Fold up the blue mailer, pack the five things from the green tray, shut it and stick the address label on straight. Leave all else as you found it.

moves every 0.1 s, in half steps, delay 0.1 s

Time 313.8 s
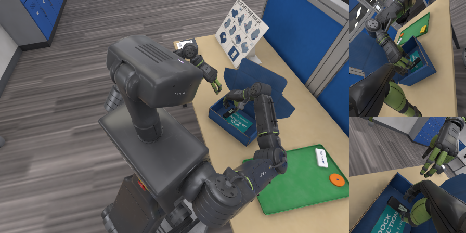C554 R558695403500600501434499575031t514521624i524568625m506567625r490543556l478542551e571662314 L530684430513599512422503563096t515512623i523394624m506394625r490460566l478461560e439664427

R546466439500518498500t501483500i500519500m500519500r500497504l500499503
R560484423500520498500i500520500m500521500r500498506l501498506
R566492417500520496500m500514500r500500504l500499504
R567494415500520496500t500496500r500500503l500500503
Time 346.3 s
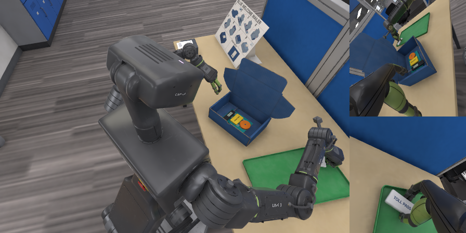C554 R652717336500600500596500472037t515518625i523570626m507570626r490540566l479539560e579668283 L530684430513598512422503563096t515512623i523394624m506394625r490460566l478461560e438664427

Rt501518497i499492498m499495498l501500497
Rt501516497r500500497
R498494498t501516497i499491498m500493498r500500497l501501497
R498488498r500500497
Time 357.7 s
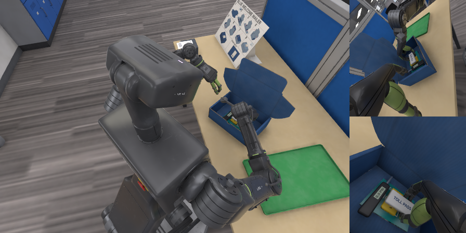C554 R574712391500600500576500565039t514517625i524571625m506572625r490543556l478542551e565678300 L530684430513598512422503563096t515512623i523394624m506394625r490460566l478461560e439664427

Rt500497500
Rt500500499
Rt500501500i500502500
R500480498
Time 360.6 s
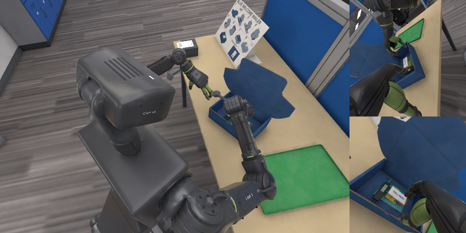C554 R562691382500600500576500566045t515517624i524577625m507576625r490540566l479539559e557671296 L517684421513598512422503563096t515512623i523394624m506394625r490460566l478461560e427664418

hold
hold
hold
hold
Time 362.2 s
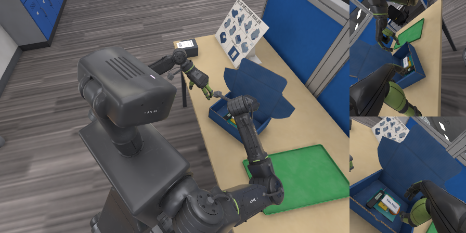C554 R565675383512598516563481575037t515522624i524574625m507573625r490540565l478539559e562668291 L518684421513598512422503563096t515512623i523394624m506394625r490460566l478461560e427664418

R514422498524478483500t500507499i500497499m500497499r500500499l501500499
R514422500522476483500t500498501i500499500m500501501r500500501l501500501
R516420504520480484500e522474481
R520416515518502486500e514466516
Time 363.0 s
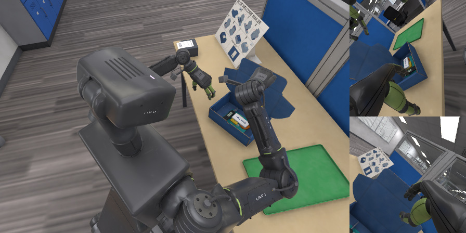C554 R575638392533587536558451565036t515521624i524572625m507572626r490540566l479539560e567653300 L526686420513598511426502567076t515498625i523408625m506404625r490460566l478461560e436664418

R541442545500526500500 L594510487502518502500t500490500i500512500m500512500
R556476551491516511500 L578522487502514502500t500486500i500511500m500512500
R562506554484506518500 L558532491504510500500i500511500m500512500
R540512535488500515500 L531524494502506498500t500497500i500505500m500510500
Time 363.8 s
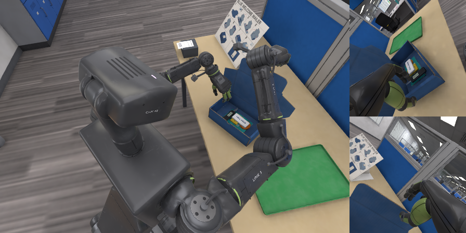C554 R588634404528593525570463561036t515521624i524572625m507572626r490540566l479539560e563641314 L545692418513598511435500576039t515480624i523426625m506425625r490460565l479461559e456662414

Lt500501500i500499500m500501500r500500501
R502500498 Ll500500501
R502500498 L500498498
hold
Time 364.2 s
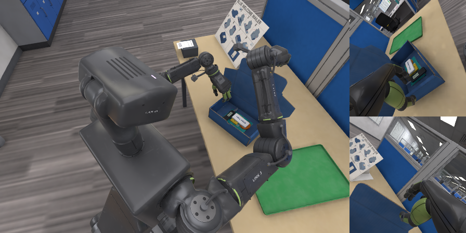C554 R588634404528593525570463561036t515521624i524572625m507572626r490540566l479539560e563641314 L545692418513599511434500576039t515480624i523426625m506426625r490460566l479461560e456662414

L500496496
R498498498
hold
R498506498498500502500 L498510498
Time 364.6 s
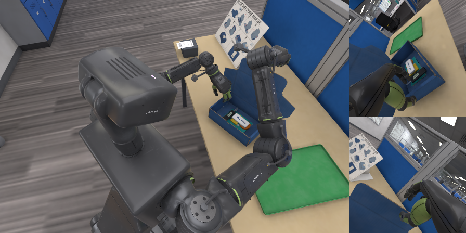C554 R588634405528593525570463561036t515521624i524572625m507572626r490540566l479539560e563641314 L545692418513599511434500576039t515480624i523426625m506426625r490460566l479461560e456662414

R498522498496500503500 L498530498
R500532498495500505500 L498544498
R500536500495500507500 L500548498
R500528498495500505500 L500536498
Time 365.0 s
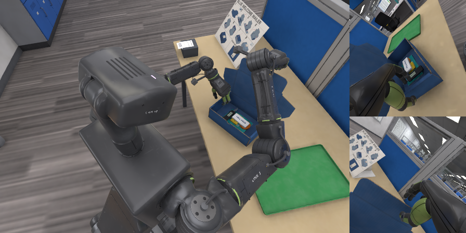C554 R588641405524595521571468562036t515521624i524572625m507572626r490540566l479539560e562643314 L545700418513599511435500576039t515480624i523426625m506426625r490460566l479461560e455666412

R498512498 L498516498
hold
hold
hold
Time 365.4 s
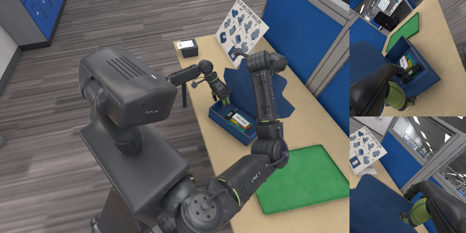C554 R588643405524595520572469562036t515521624i524572625m507572626r490540566l479539560e562644314 L545703418513599511434500576039t515480624i523426625m506426625r490460566l479461560e455666411

hold
hold
R498494496
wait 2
R498498498
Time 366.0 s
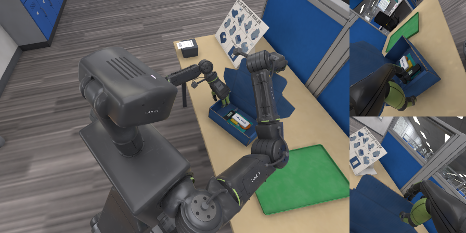C554 R588642405524595520572469562036t515521624i524572625m507572626r490540566l479539560e562644314 L545703418513599511434500576039t515480624i523426625m506426625r490460566l479461560e455666411

hold
Rt500505500i500495500m500494500 Lt500494500i500505500m500505500
hold
Rt500505500i500495500m500494500 Li500505500m500505500
Rt500505500i500495500m500494500 Lt500495500i500505500m500505500
Rt500504500i500495500m500494500 Lt500496500i500505500m500505500
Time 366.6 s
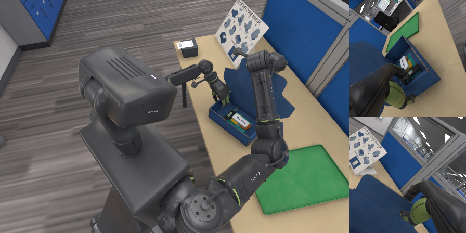C554 R588642405524595520572469562025t515526624i524566625m507566626r490540566l479539560e562644314 L545703418513599511434500576028t515475624i523431625m506432625r490460566l479461560e455666411

Rt500504500i500495500m500494500 Lt500496500i500505500m500505500
Rt500504500i500494500m500494500 Lt500496500i500505500m500505500
Rt500504500i500494500m500494500 Lt500496500i500505500m501505500
Rt500505500i500494500m500494500 Lt500496500i500505500m501505500
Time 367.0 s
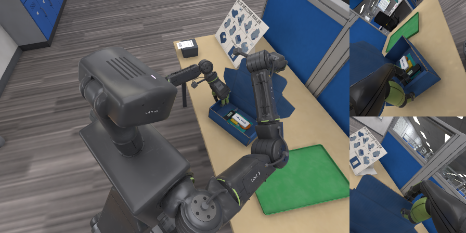C554 R588642405524595520572469562013t515531624i524560626m507558626r490540566l479539560e562644314 L545703418513599511434500576017t515470624i523437626m506438625r490460566l479461560e455666411

Rt500505500i500494500m500494500 Lt500496500i500505500m500505500
Rt500505500i500494500m500495499 Lt500495500i500505500m500505500
Rt500505500i500495500 Lt500495500i500506500m500505500
Rt500501499i500498499 Lt500501500i500506500m500501500
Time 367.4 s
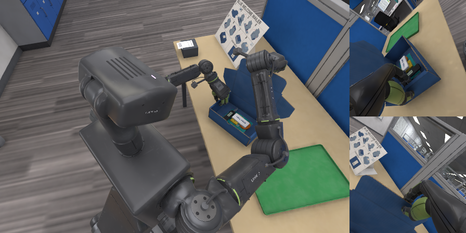C554 R588642405524595520572469562001t515536625i524553626m507553626r490540566l479539560e562644314 L545703418513599511434500576008t515466625i523443626m506443626r490460566l479461560e455666411

Rt501516494i498492496m499491496r500500498l500500499 Lt500492497i500504498m499504498r500500499
Rt503530486i495484492m498485492r500500497l500500497 Lt502475490i498511495m499511494r500500497l500500498
Rt506542477i495482490m498482489 Lt505462481i496517491m499517490
Rt506542476r500500497l501500497 Lt506460478i495519490m498519489r500500497l501500497
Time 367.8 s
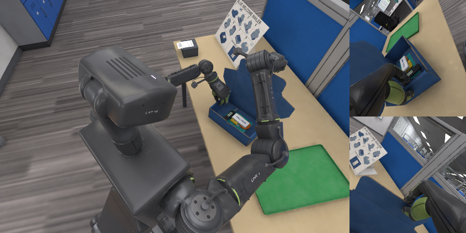C554 R587642405523595520572469562000t514536625i521549625m506548624r490540564l479539558e562644314 L545703418513599511434500576004t515464624i524445625m506445625r490460565l479461559e455666411

Rt507542476i498483490m498483489r500500497l501501498 Li495520490r500500497
Rt506540477i496481490m498481488l501501498 Lr500500497l501499497
Rt506539478m498480487r500500497l500500498 Lm498519489r500500497
Lr500500497l500500498
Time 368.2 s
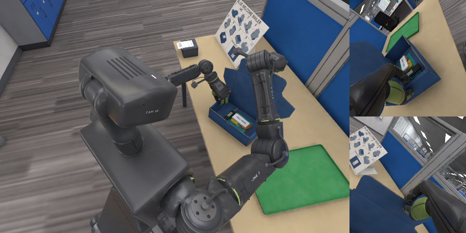C554 R588643405523595520572469563000t515538624i523550625m506550625r490540561l479540555e562644314 L545703418513599511434500576003t516463624i523445625m508445625r490460561l479460555e455666411

Rr500501497l500500498 Ll500500498
Lr500499497l500500498
hold
Ri494482491r499501498l500501498 L500494496t506462479l500499498
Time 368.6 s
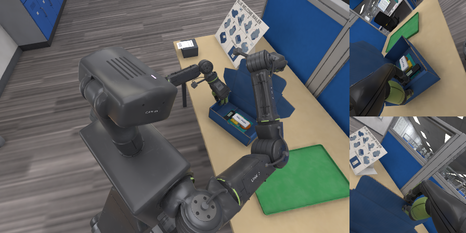C554 R588642405524595520572469562000t515538624i524550625m506550625r491541558l479540553e562644314 L545703418513599511435500576003t515463624i522445625m506445625r491459558l479460553e455666411

Lr499499499
hold
Rr500502499l500501499
Lr500499499l500499499
R493500491507500495500
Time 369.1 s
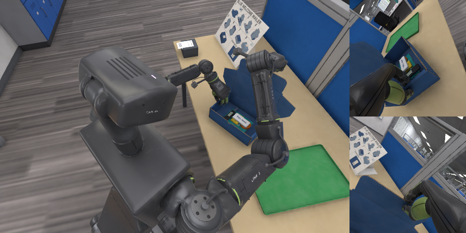C554 R588642405524595520572469563000t515538624i524550625m506550625r490543556l478542551e562644314 L545703418513599511435500576003t515463624i522445625m506445625r490458556l478459551e455666411

R480502481516500484500e510534469 L498498498
R473506473523500475500e511548457 L498500496
R471510470526500471500e507552455 L498500496
R471512472525500473500 L500502498
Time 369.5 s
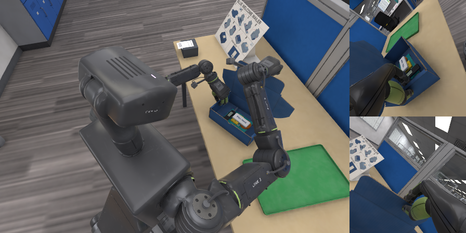C554 R583643401539586534565449556000t515538624i524550625m506550625r490543556l478542551e564653306 L545703418513598511435501576003t515463624i522445625m505445625r490458556l478458550e455666411

R475516477525500473500 L500502498
R478520481525500473500
R482522484523500473500
R482526484523500473500
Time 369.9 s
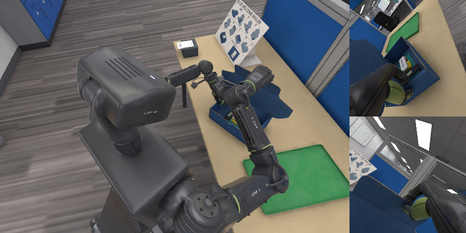C554 R579645397555568548552427544000t515539624i524550625m506550625r490543556l478542551e563663297 L545703418513598511435500576003t515463624i522445625m505445625r490458556l478458550e455666411

R484530486525500473500
R485534488526500471500e487542460
R487538488524500471500i494481490m497478486
R489542493523498473500
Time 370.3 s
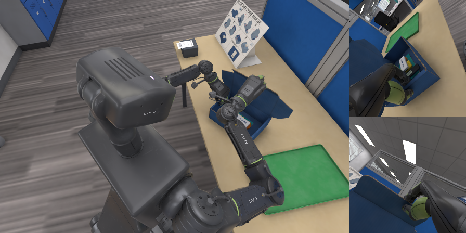C554 R576648394568544559534410528000t515539624i524551626m507551625r490543556l478542551e560672289 L545703418513598511435500576003t515463624i522445625m505445625r490458556l478458550e455666411

R493546495523500473500
R496550500523500473500
R502556504523500473500e484520496
R512562516523498473500
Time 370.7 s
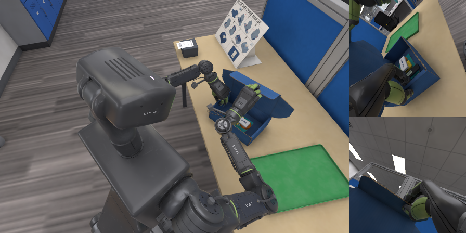C554 R575656393575517564513401511000t515539624i524550625m507550625r490543556l478542551e556678285 L545703418513598511435500576003t515463624i522445625m505445625r490458556l478458550e455666411

R525566527521498474500
R523554525514498484500
R510530513
R501514506498500500500i494483492m497479487
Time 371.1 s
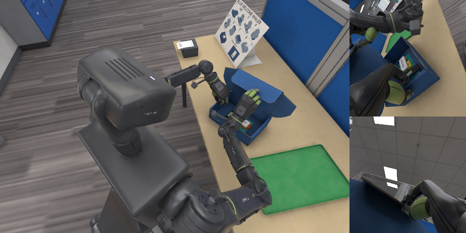C554 R579664397576498566499400498000t515537624i524549625m506550625r490543556l478542551e553679291 L545703418513598511435500576003t515463624i522445625m505445625r490458556l478458550e455667411

hold
hold
R491498495491500509500t502522491i497491496m499489494
R481484488486500514500t499500500i500500499m500499500 Lt505462480r500499500
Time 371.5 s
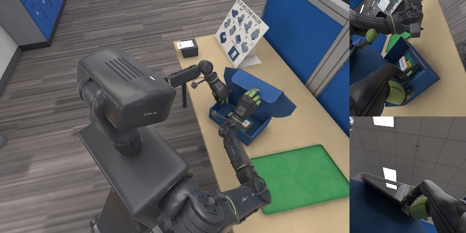C554 R579663396576499565500400499000t516537625i525550625m508550625r490543556l478542551e554679290 L545703418513598511435500576003t515463624i522445625m505445625r490458556l478458550e455667411

R478478485484498516500t499498500i500503500m499502500
R478472485484498516500t499501500i499500500m499500500
R484468486484500518500t500499499i500502500m499502500
R487468488481502520500t500497500i500503500m500504500e509492493
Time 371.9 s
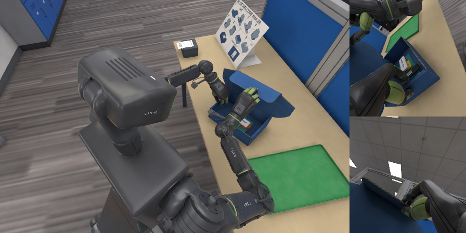C554 R575658393574516565512401510001t515535625i525552626m507552625r490543556l478542551e555680285 L545703418513598511435500576003t515463624i522445625m505445625r490457556l478458550e455667411

R489468489479502522500t501484499i500518499m500517499r500498504l500498504
R486464484481500522500t500489500i500520499m499520499r500499504l500499503
R469458470484500518500t500493500i499515499m499513500r500498507l501498506
R458456461486500514500i499504500m499504500l501499503
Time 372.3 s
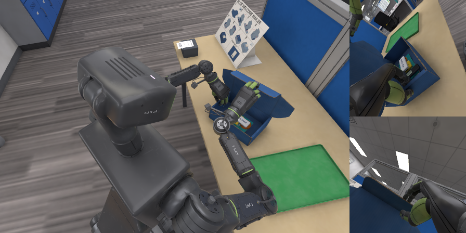C554 R570651389570536561527407524032t515523624i524571624m506571625r490541560l478540554e556678285 L545703418513599511435500576003t515463624i522445625m505445625r490457556l478458550e455666411

R469472472t500501500i499499501m500499501r500500504l500500502
R489490489r500500502l500500502
R500498498500500500500r500500502l501499502
Ri500499500l501499503
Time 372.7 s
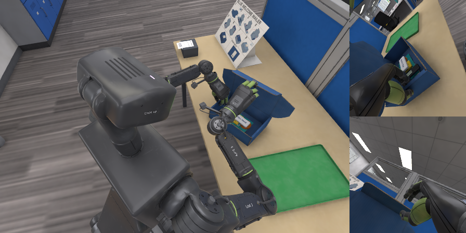C554 R566648386569541560531409527030t515524624i524570625m506570626r490541564l479539558e556678285 L545703418513598511435500576003t515463624i522445625m505445625r490457556l478458550e455666411

Rr500500502
L500498498
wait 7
R501500494500500502500t500499500i500501500m500501500 Lt504464481m499518489
R517502480502500514500t500493500i500507500m500507500 Lt501481493i499510496m500509495
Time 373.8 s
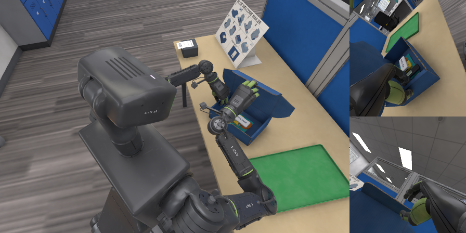C554 R566648386569541560531409527030t515524624i524569625m506570626r490541566l479539560e556678285 L545703418513599511435500576003t515463624i522445625m506445625r490457556l478458550e455666411

R532504466503498529500 Lt500501500i500499500m499500500
R541506457502496534500 Lt500502500i500498500m499498500
R542506455502496534500e520490454 Lt500504500i500496500m499496500
R541506457502498534500e519486456 L498498498t500510500i500488500m500488500r500502502l500501502
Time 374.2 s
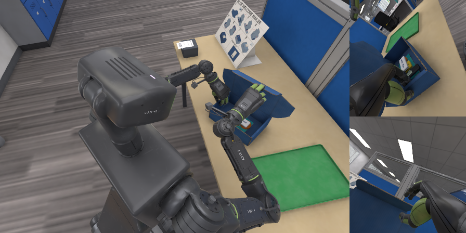C554 R573650379558553562548417526043t515518624i524576625m506576626r490541566l479539560e559677276 L545703418513599511434500576008t515466624i523443625m505444625r490457556l478458550e455667411

R541506459502498534500e517484456 L498490498t500503500i500496500m501495500r500502504l500502503
R541508459500498534500 L498456498500498500500t500512500i500487500m501487500l500501503
R541510459500498534500 L498422498500494500500t500511500i501488500m501488500r500501507l501501505
R541508457502496534500 L495422505494488499500
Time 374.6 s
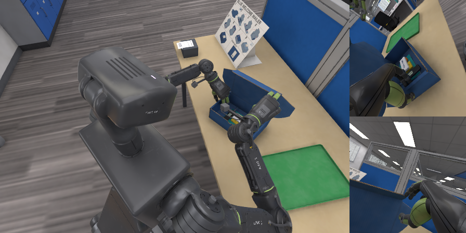C554 R582653370541565564568432526044t515517624i524576625m506577626r490541566l479539560e562674265 L545697418513599511434500575028t515475624i523432626m506432625r490459560l478460554e455664413

R541508457502496534500 L488444513486484498500l500500502
R541510461502498534500 L485466520480478498500r500500502l500500502
R540512467500498534500e513472457 L483478524478474497500
R543512477500496532500e514470463 L481482526476474495500r500500501
